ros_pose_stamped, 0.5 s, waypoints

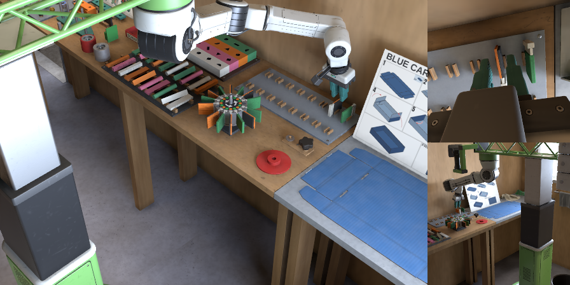R 931 -141 69, 26 -1 -96, -4 -100 0, 24. Base. Camera -414 -911 1161, 53 54 -65, 70 -71 -1
pose: {position: {x: 0.9306, y: -0.1406, z: 0.0694}, orientation: {x: 0.991, y: -0.019, z: 0.134, w: 0.001}}
gripper: {position: 0.0239}
base: {forward: 0.0000, left: 0.0000, turn_left: 0.000}

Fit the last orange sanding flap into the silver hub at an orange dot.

pose: {position: {x: 0.9314, y: -0.1402, z: 0.0408}, orientation: {x: 0.991, y: -0.019, z: 0.134, w: 0.001}}
base: {forward: 0.0001, left: -0.0001, turn_left: 0.000}
